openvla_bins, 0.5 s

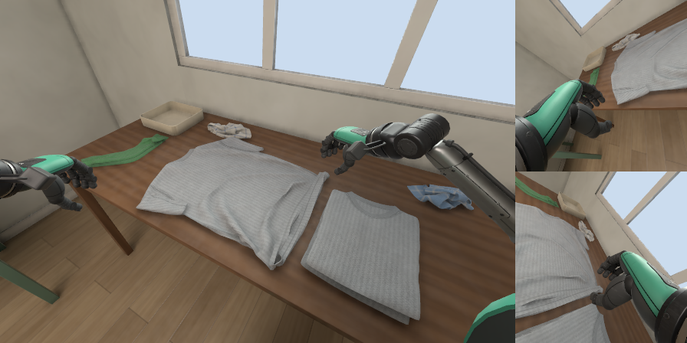R 195 -26 553, -11 57 82, -35 -79 50, 42, tips 15 18 124, 21 75 125, 4 75 125, -13 75 122, -27 77 110. L -378 49 457, -2 63 78, 3 78 -63, 40, tips 15 -19 124, 21 -74 125, 4 -74 125, -12 -75 121, -27 -76 109. Base. Head -12 38. Camera 1395, 1 -76 -65

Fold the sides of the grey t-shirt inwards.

128 128 128 128 128 128 110 128 128 128 128 128 128 128 128 128 128 128 128 128 128 128 128 128 128 128 128 128 106 128 128 128 128 128 128 128 128 128 128 128 128 128 128 128 151 195 101 128 128
